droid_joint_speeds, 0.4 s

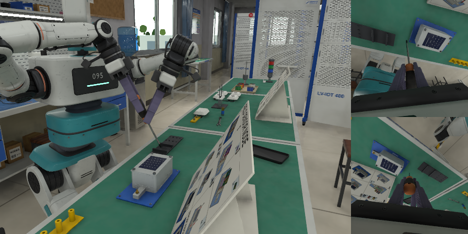R joints 120 32 -85 121 -78 78 -126, 380 -16 214, 34 28 -90, -63 78 0, 32. L joints 109 20 -93 83 -48 89 104, 399 0 174, -33 -28 -90, 65 -76 0, 26. Torso joints 253. Base. Camera 959 -608 427, -57 77 -29, 81 59 1

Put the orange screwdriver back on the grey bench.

[0.00, 0.00, 0.00, 0.00, 0.00, 0.00, 0.00, 0.62, 0.00, 0.00, 0.00, 0.00, 0.00, 0.00, 0.00, 1.00, 0.000, 0.000, 0.000, 0.000]
